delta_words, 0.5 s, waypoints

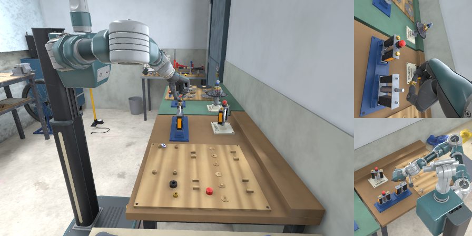R 24 279 890, 28 94 -21, 59 1 81, 2, tips 18 34 106, 19 57 108, 7 45 63, -10 43 56, -22 42 51. Base. Camera 440, 0 38 92, 100 -1 0

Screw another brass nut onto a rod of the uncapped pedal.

R left 5 down 37 away 17 tipaway 1 ccw 3 close 2t500507497i501492495m500499500r500500500l500500500 B500500500
